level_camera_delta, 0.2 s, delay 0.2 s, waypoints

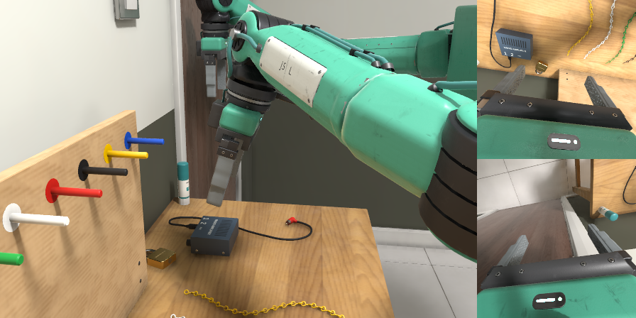R -54 170 1115, 0 100 0, -16 0 -99, 110. L -22 235 633, -28 96 4, -16 -1 -99, 110. Camera 406, 0 30 95, 100 0 0

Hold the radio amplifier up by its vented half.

R500500500500500500500 L520560580504501520500
